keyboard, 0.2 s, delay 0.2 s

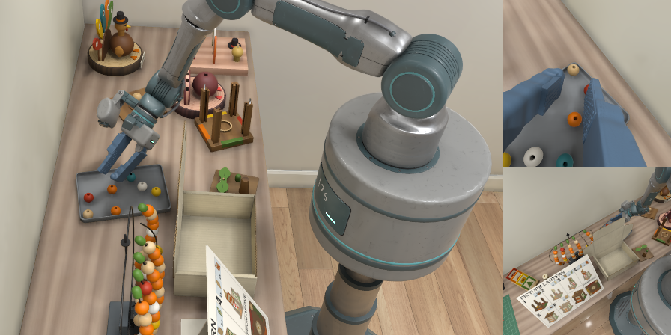R -243 1119 1094, -53 63 -57, -75 -2 66, 29. Base. Camera 1218, 7 70 71, 99 -10 0

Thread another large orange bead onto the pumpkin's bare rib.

> f11 w1
